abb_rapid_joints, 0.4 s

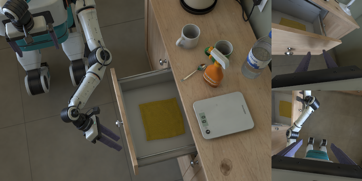R joints 155 -12 -126 45 -14 110 -131, 370 48 722, 0 0 -100, 0 -100 0, 128. L joints 71 7 -55 54 6 -99 128, 704 254 383, 43 60 -67, 84 0 54, 54. Torso joints 110. Camera 1105 272 1882, -38 7 -92, 24 97 -2
T_ROB_R: MoveAbsJ [155.2,-12.4,-125.7,45.3,-14.0,109.6,-130.6], vmax, fine, tool0;
T_ROB_R: g_MoveTo 128.0;
T_ROB_L: MoveAbsJ [70.7,7.2,-55.1,54.1,6.2,-99.1,128.3], vmax, fine, tool0;
T_ROB_L: g_MoveTo 53.8;
Set_torso [109.6];

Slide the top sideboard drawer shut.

T_ROB_R: MoveAbsJ [155.1,-12.5,-125.7,45.2,-14.0,109.7,-130.6], vmax, fine, tool0;
T_ROB_L: MoveAbsJ [69.4,12.1,-53.6,57.3,6.4,-98.1,126.0], vmax, fine, tool0;
